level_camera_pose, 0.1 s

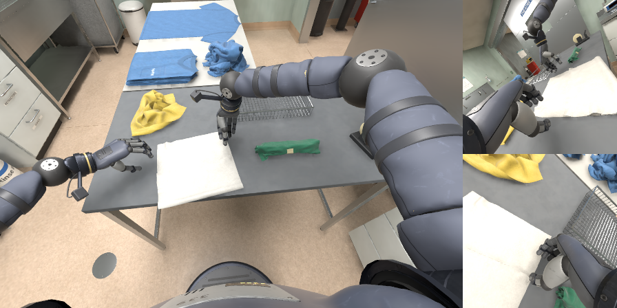R -28 541 457, 1 88 -47, -19 47 86, 42, tips 15 19 124, 21 75 125, 4 75 125, -13 76 121, -28 77 109. L -290 535 355, 40 87 30, -63 50 -59, 42, tips 15 -18 124, 21 -75 125, 4 -75 125, -13 -76 122, -27 -78 109. Base. Head -6 54. Camera 1441, 0 81 58, 100 0 0
R493635364501588453481547586042t500500500i500500500m500500500r500500500l500500500 L428634339540587530437550441042t500500500i500500500m500500500r500500500l500500500 B500500500 E500500

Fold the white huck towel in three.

R493635366501591458480541589042 L428633341534590529443544430042 E499500
